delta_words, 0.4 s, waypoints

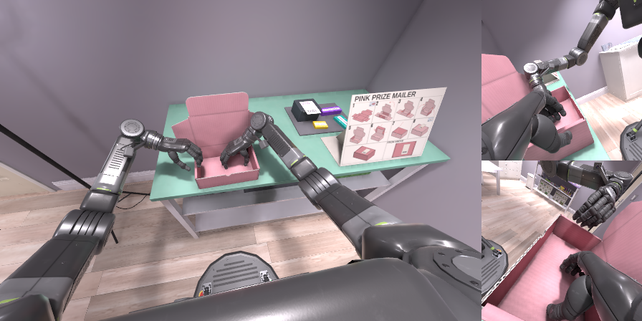R -19 572 427, -1 99 -15, -99 -3 -16, 71, tips 15 3 124, 21 90 126, 4 90 125, -12 91 121, -28 92 108. L -178 489 360, 42 88 -24, -91 38 -18, 29, tips 15 -25 124, 21 -69 125, 4 -69 125, -12 -70 122, -27 -71 109. Base. Head -10 50. Camera 1390, 0 79 62, 100 -1 0

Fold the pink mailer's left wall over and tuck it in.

R right 3 down 14 near 1 tipnear 1 tipright 2 close 1t495502500i500499500m497502502r500500500l500500500 L left 38 up 28 away 16 tipnear 17 ccw 16 tipright 11 open 5t500502500i500498500m500498500r500498500l500498500 B500500500
